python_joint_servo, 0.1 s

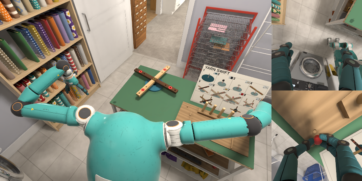R joints 82 108 -92 57 -56 70 105, 353 -745 30, -1 -1 -100, 79 61 -2, 13, tips 0 -15 144, 12 15 146, -12 16 146. L joints 124 129 -76 127 -64 102 -61, 301 428 210, 0 0 -100, 0 -100 0, 126, tips 0 75 145, 12 -74 147, -12 -74 147. Torso joints 384. Base. Camera -248 -149 955, 64 17 -75, 21 -98 -5
right.servo_j([1.427, 1.891, -1.601, 0.997, -0.970, 1.226, 1.830])
right.gripper.move(0.013)
right.move_thumb(0.000, -0.015, 0.144)
right.move_index(0.012, 0.015, 0.146)
right.move_middle(-0.012, 0.016, 0.146)
left.servo_j([2.161, 2.249, -1.325, 2.225, -1.123, 1.785, -1.066])
left.gripper.move(0.126)
left.move_thumb(0.000, 0.075, 0.145)
left.move_index(0.012, -0.074, 0.147)
left.move_middle(-0.012, -0.074, 0.147)
torso.move(0.384)
base.move(0.000, 0.000, 0.000)

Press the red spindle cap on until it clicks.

right.servo_j([1.440, 1.903, -1.584, 0.999, -0.989, 1.252, 1.836])
right.gripper.move(0.000)
right.move_thumb(0.000, 0.004, 0.135)
right.move_index(0.012, 0.000, 0.140)
right.move_middle(-0.012, 0.000, 0.139)
left.servo_j([2.161, 2.249, -1.325, 2.225, -1.123, 1.785, -1.067])
